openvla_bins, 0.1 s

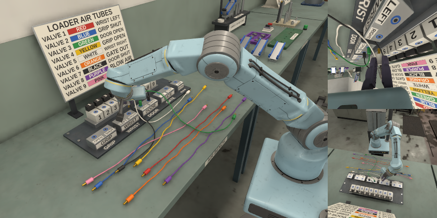R -146 -30 951, -3 31 95, -99 11 -7, 12. Base. Camera 1472, -3 -82 -57

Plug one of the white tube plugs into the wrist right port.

127 131 131 128 128 128 0 128 128 128
